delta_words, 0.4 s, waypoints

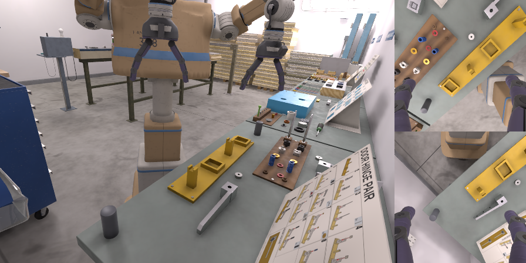R -96 118 604, 0 100 0, 98 0 20, 126, tips 0 -74 146, 0 74 147. L 241 148 729, 0 100 0, -98 0 -20, 126, tips 0 75 146, 0 -74 147. Base. Camera 1311, 3 42 91, 100 -8 0

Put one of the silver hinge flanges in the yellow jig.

R right 1 near 1 L right 1 down 1 near 1 tipaway 0 B522520400
